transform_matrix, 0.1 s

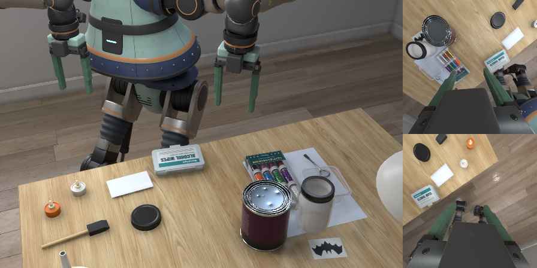R 393 64 230, 6 4 -100, 11 -99 -3, 67. L 346 478 267, 3 -3 -100, 12 -99 3, 66. Camera 1160 797 851, -71 -35 -61, -44 90 -1
right matrix: 0.992 0.114 0.059 0.393 0.112 -0.993 0.041 0.064 0.063 -0.034 -0.997 0.230; gripper: 0.067
left matrix: 0.992 0.124 0.027 0.346 0.125 -0.992 -0.026 0.478 0.024 0.029 -0.999 0.267; gripper: 0.066

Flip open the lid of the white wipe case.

right matrix: 0.947 0.290 0.136 0.370 0.273 -0.953 0.129 0.093 0.167 -0.085 -0.982 0.203; gripper: 0.056
left matrix: 0.956 0.284 0.072 0.342 0.289 -0.955 -0.070 0.484 0.049 0.088 -0.995 0.225; gripper: 0.052
